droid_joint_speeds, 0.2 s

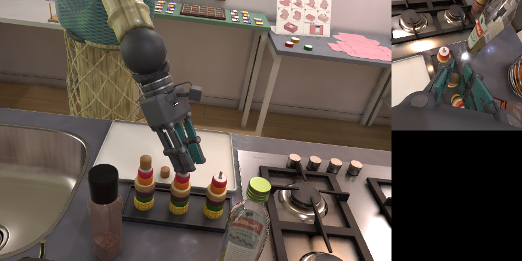R joints 124 4 8 75 18 -19 138, 1027 -144 159, 52 24 -82, 43 -90 0, 22. Torso joints 718. Base. Camera 1476 -419 592, -70 44 -56, 46 88 11

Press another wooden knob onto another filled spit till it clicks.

[0.02, -0.01, 0.00, 0.01, 0.00, 0.00, 0.01, 0.88, 0.001, 0.000, 0.000, 0.00]
